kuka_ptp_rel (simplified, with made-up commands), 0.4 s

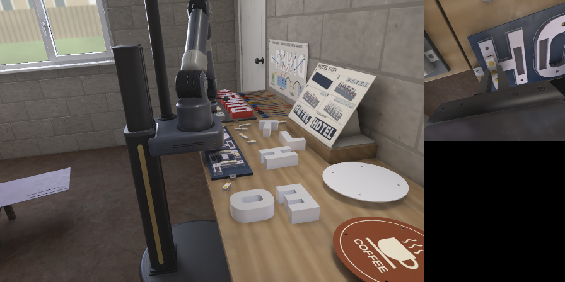R joints -71 46 116 1 18 69, 165 300 42, 0 0 -100, 1 -100 0, 15. Torso joints 565. Base. Camera 0 -1132 540, 10 92 -38, 99 -14 -7

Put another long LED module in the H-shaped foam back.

PTP_REL {A1 0.00, A2 1.13, A3 -0.19, A4 0.04, A5 -0.94, A6 -0.04}
GRIP(7.6)
